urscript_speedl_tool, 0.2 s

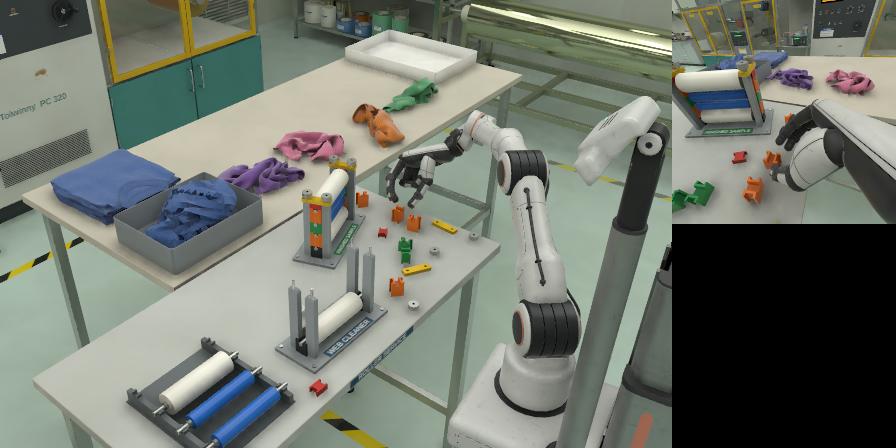R 193 1042 1740, -35 79 -51, -82 1 58, 36, tips 21 38 177, 34 95 178, 9 96 178, -14 57 94, -30 56 85. Base. Camera 1103, 0 54 84, 100 0 0

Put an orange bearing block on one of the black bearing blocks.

speedl(in_tool([0.005, 0.001, 0.100, -0.02, -0.01, -0.01]), a=5)
rq_move(200)
set_thumb([0.001, 0.031, -0.005])
set_index([0.000, -0.016, 0.000])
set_middle([0.000, -0.015, 0.001])
set_ring([0.000, 0.000, 0.000])
set_little([0.000, 0.000, 0.000])
set_base([0.000, 0.000, 0.00])
